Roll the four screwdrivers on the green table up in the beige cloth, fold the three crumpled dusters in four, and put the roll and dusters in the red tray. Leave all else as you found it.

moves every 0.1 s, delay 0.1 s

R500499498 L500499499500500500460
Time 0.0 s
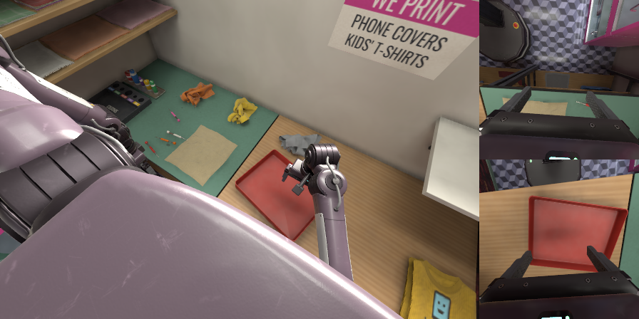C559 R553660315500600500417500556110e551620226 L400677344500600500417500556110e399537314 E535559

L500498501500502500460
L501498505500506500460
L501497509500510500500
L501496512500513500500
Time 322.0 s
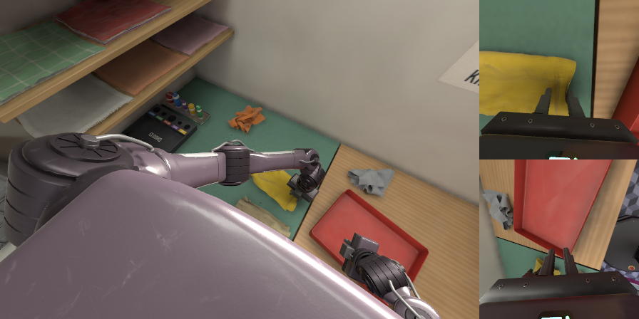C559 R587670271517591539463543417017e570605162 L561703324498600502573503431030e494601306 E535559

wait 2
R499499501500496499535 L499497500500500500522
R500499502500492498500 L499495500
R502500503500488497500 L499493500500500499500
R502500504500485496500 L498492500
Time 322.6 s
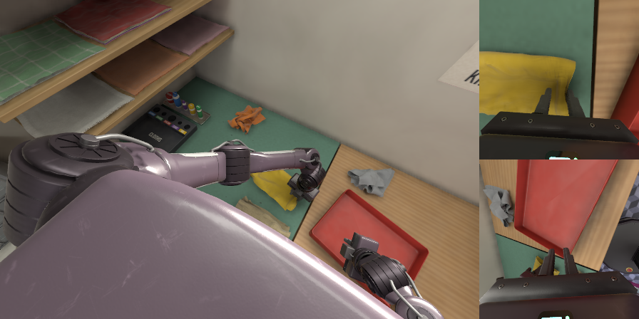C559 R587670271516590540467543416017e572605162 L561703324498600502573503431030e494600306 E535559

R502499505500483496500 L498491499
R502499505500483496500 L498491499499500499500
R503500505501483496500 L498491499
R502500505501483496500 L499491500
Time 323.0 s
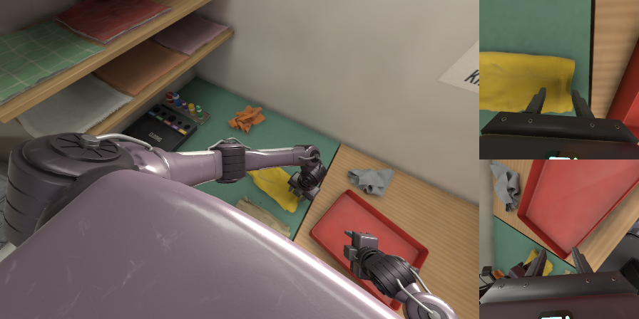C559 R589670273511589543494544411052e578603163 L561699324499600502573502431052e491601308 E535559

R502499505500484495500 L499491500
R503499506500484495500 L499491499499500499500
R503499506500483496500e511500509 L498492499
R503499506500483496500 L498492500
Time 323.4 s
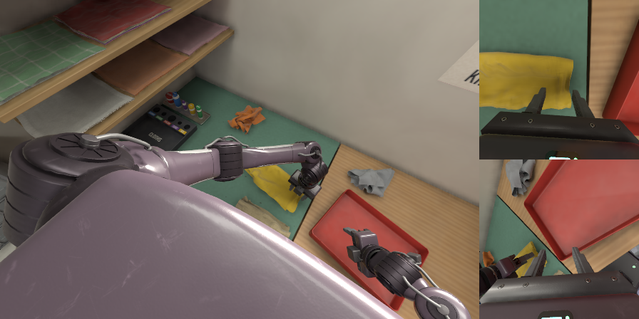C559 R590670276506588546520544413052e584601166 L561695324500600501573501431052e489601310 E535559

R504499506501484496500 L498492500e498502499
R503499506501484496500 L498491500500498499500e497502499
R503499506502483496500 L497492498500496499500e497501500
R503498508503483496500 L497492498501495499500e497502500
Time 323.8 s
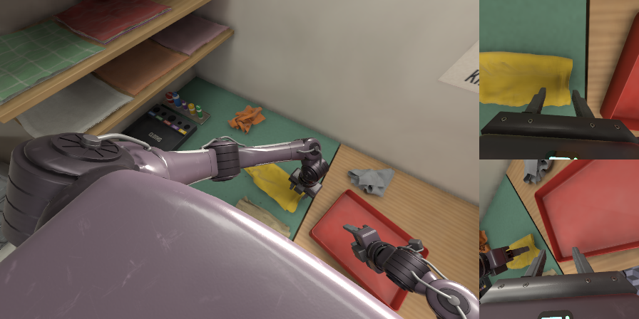C559 R592670279499588548544543421052e589601169 L561692324501600500573500432052e487602310 E535559

R502499508503484496500 L497492498501494499500
R502499509503484496500 L496491498501494499500
R502498510503484495500 L495492497501494499500
R501498510503484495500 L495492497502494499500
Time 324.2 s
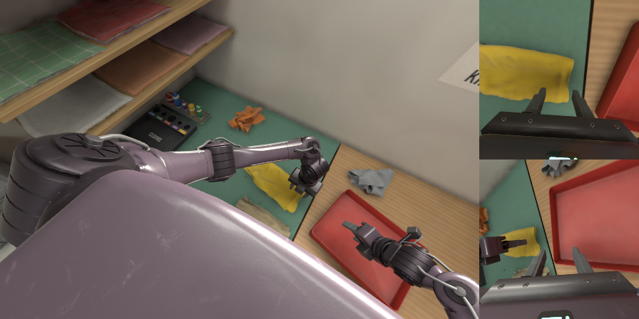C559 R594670283492586550565543438052e593599173 L560689323502600502579500439052e484604310 E535559

R500498510503483496500 L494492496501494499500
R501498511503484496500 L493492496501494500500
R501498512503484496500 L494492496501494500500
R500498512503483496500 L494492496501494499500
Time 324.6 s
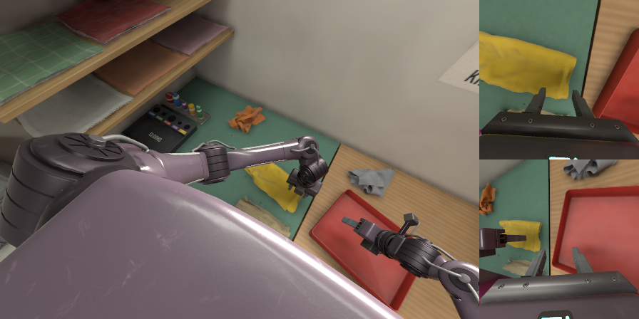C559 R595669288485584551582540459052e597599178 L558685322503600504584500446052e480606309 E535559

R500498512503484496500 L493492496502494499500
R499498512502484496500 L493492495502494499500
R498498512502483496500 L493493495501494499500
R498498512503484496500 L494493496501494499500
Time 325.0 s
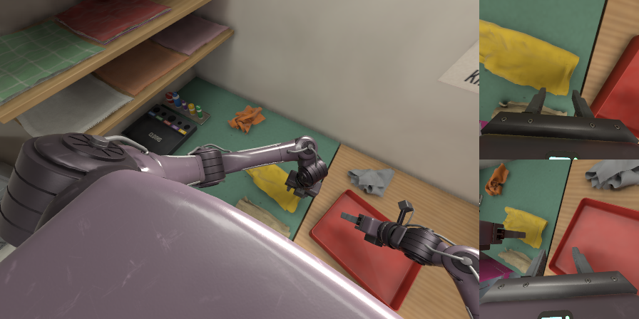C559 R595669293477583550592536483052e600599185 L556682320503600507589500455052e477608307 E535559

R498499512503484496500 L494494495501494499500
R499499512503484496500 L495494495501494499500
R498498512504484496500 L495494495501494500500
R497498512504483496500e502502523 L495494496501494500500
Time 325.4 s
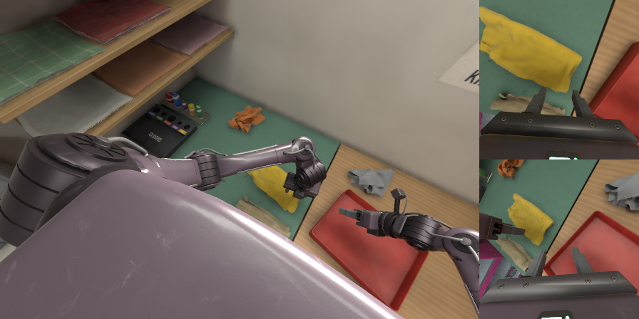C559 R595669298470583547595531505052e603599194 L554680318504600509593499462052e474610305 E535559

R497499512504483496500 L496494496501494500500
R496499512504484497500 L496495495501494500500
R495500512504484497500 L496495495500494500500e501505489
R494500513504484497500 L496495495500495499500e501508483
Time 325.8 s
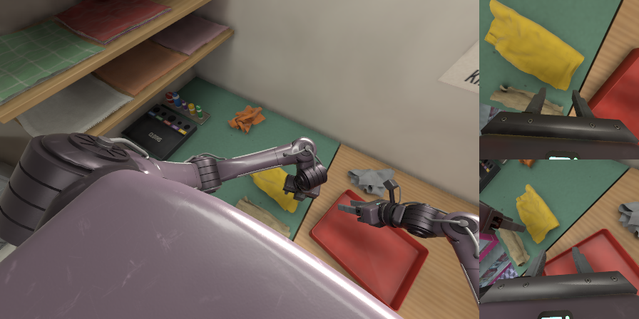C559 R594669304462582543591524534052e604599203 L552677316503599511596500472052e474612302 E535559

R493500514504484497500 L497495494501495499500e501511477
R493500514504484497500 L495495495501494500500e501511472
R492500514504484497500 L495495496501494500500e501508476
R491500515505484498500 L495496496501494500500e500504483
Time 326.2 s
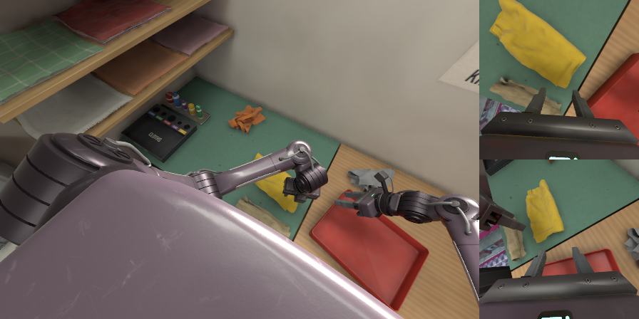C559 R592669311455581538580517558052e605598214 L551675314503599512598499481052e474617292 E535559

R490500515505484498500 L496496496501494500500e500503487
R489501516504484497500e500485535 L495496496500495500500e500502489
R489502515504483497500e500481537 L495496496500495500500e499502490
R489500516504484497500e497481537 L495496495501494500500e498502491
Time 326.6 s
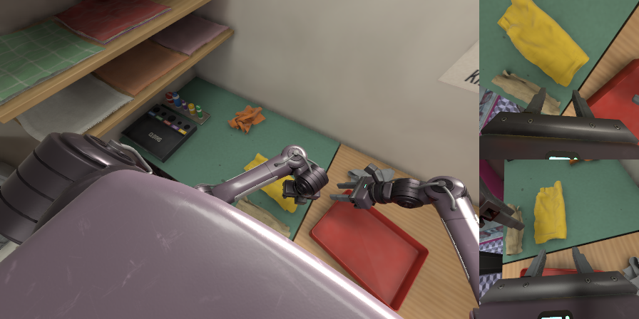C559 R588670318449580531563510577052e604594227 L550674312502599513599500490052e474619284 E535559

R487501516504484497500e496477539 L496496495501494500500e498502493
R489501515504485497500e495472539 L496497495501495500500e498502495
R493500511503489497500e494478530 L497497497501496500500e497501498
R495499505502493498500e494488520 L497498498500497500500
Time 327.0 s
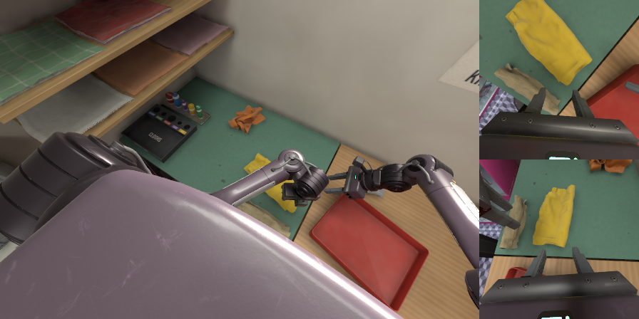C559 R583671325445580524542502591052e603583243 L549672310500599514600500498052e473620279 E535559

R497499501501496499500e495494511 L498499498
hold
hold
R498500498
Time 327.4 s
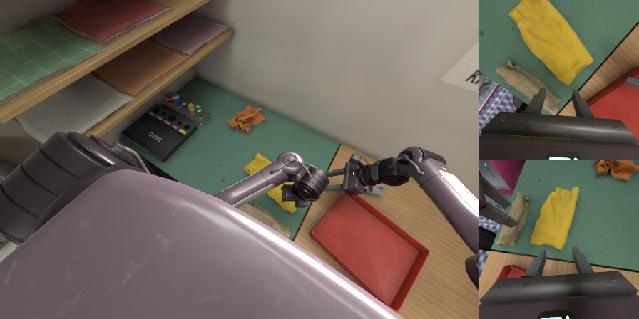C559 R583671327445581521536500593052e602580247 L548672309500599514600500501052e472620277 E535559

hold
R498504499e497504504 L499504500e500503505
R498511499e497512504 L499512500e500511505
R498519498e496519504 L498519500e501518504
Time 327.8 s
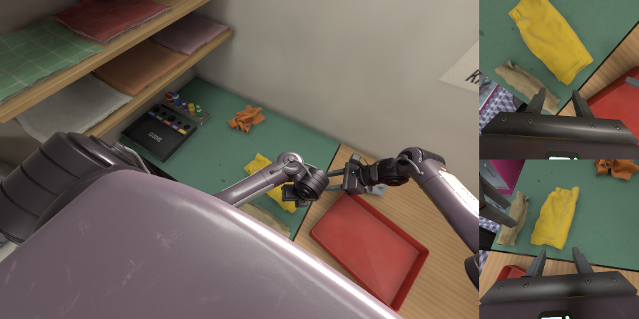C559 R583671327445581521536500593052e602580247 L548672309500599514600500501052e472620278 E535559

R499524499e495522505 L499523500e500520507
R499524499e494521506 L499525500e499519510
R498520499e496520504 L499520500e501519505
R498517499e498519503 L499517499e502519501
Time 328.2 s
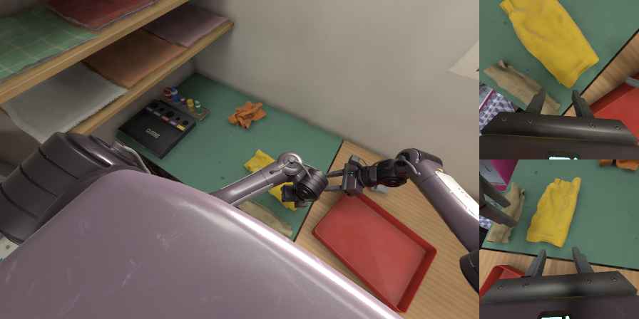C559 R583673327445581521536500593052e601581248 L548674310500599514600500501052e471620280 E535559

R498517498e498519503 L499518498e502519502
R498515498e499518502 L499516499e503519500
R498508499e501513501 L499508500e505516495
Le504507497
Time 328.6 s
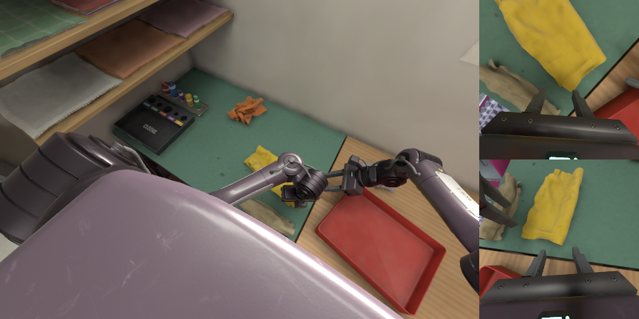C559 R582672327445581521536500593052e601581248 L548674310500599514600500501052e471620280 E535559

hold
hold
R498500498
R499500499500500500495
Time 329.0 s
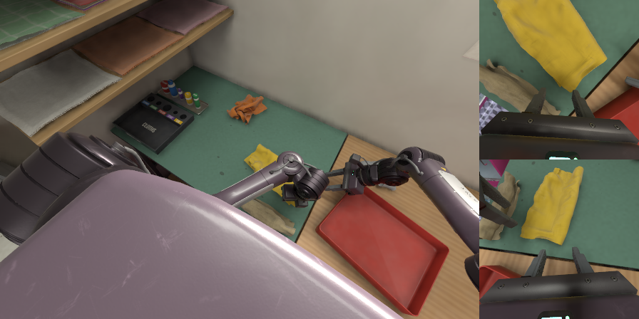C559 R582671327445581521536500593052e602580248 L548672310500599514600500501052e472620278 E535559

R499500499 L500501499
L502503497499501500500
R497500499500501500500 L505504496497502500500
R497501500500501500495e499498503 L507505495496502499500
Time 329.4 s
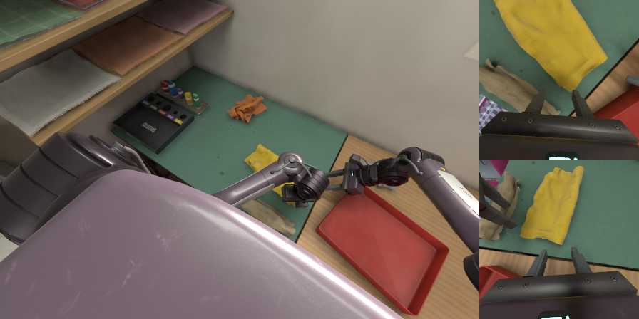C559 R583671327445581521536500593047e602580248 L549673309500599514600500501052e472620279 E535559

R496503500e498497505 L507508495496502500500
R495503501e495499505 L506509496495502500500
R494503503500501500500e495500506 L506509496495503500500e506497506
R493504503e493500507 L505510496495503500500
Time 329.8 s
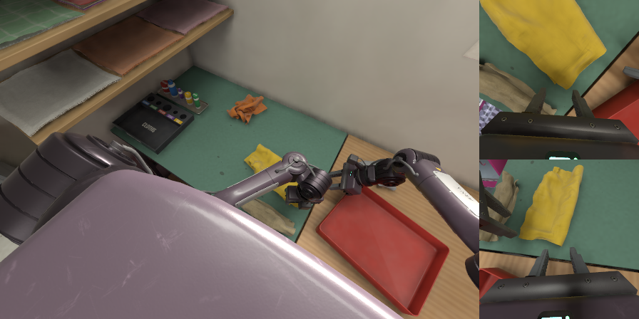C559 R581673328445581522537500593042e602579248 L552676307500600506600500497052e475619281 E535559

R492504503e492500507 L503511497495502500500
R492505503500501500500e492501507 L501511498496502500500
R492505503e492502507 L500511499498502500500
R491505503e491501508 L499511500
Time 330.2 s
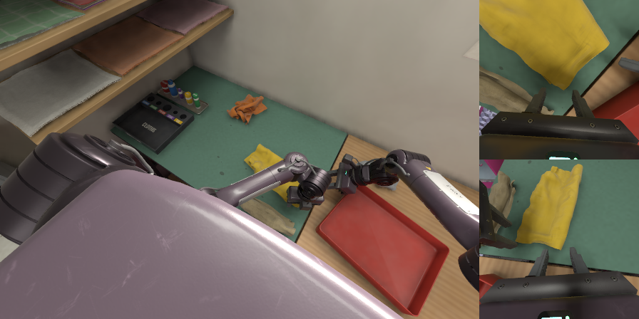C559 R579675329445581522538500593042e600580250 L554681306500600499600500493052e477618283 E535559

R490506503 L498510500
R490506503 L498509499
R490507503 L498506501
R491508502 L496503503
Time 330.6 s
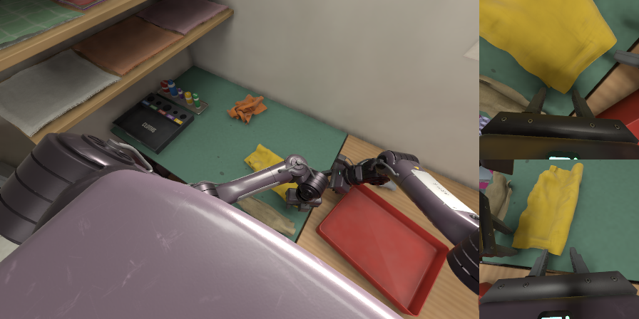C559 R575678331445581522538500592042e597581252 L554686306500600499600500492052e476618287 E535559

R491508502e489502508 L494501505
R492509502e489501508 L493500507
R493509502 L491500508
R494510502 L491500509
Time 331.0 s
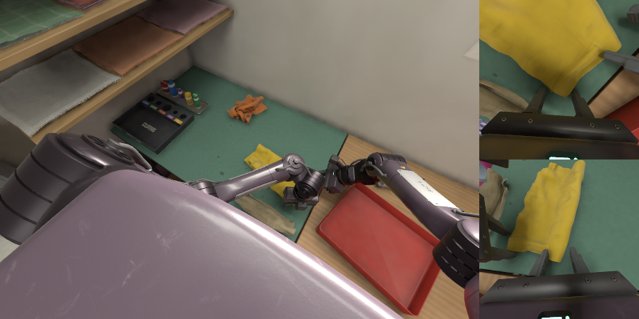C559 R572682333445581522538500592042e593582255 L553687308500600499600500492052e474618288 E535559

R494508501 L492501508
R495504500 L494501506500500500500
R497503499e497500502 L496501504
Re499500501
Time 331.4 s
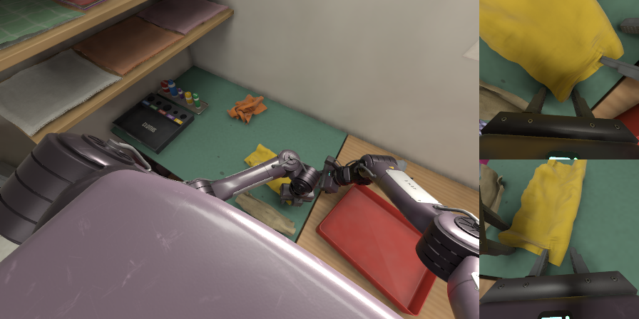C559 R570685334445581522538500592042e589583258 L550687311500600498600500493052e473618289 E535559

hold
hold
R497503499501500499496
hold
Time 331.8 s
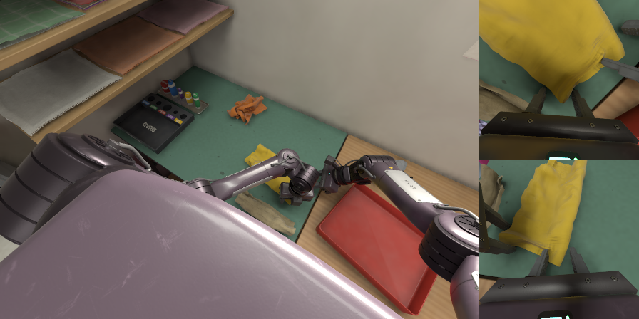C559 R570685334445581522538501592042e589583259 L550687312500600498600500493052e473618289 E535559

hold
hold
R498503500500500500496
hold
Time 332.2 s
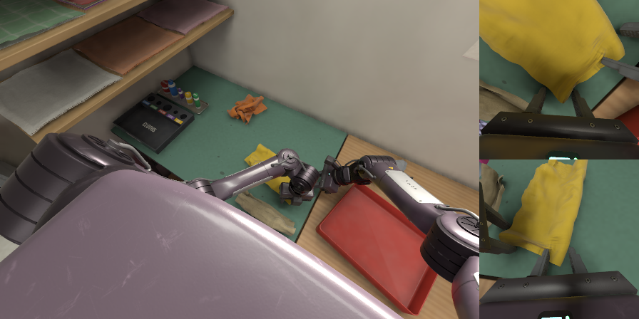C559 R570685334445581522538500593038e590583258 L550687312500600498600500493052e473618289 E535559

R498503501501500499496
hold
R499503500501501499496
hold
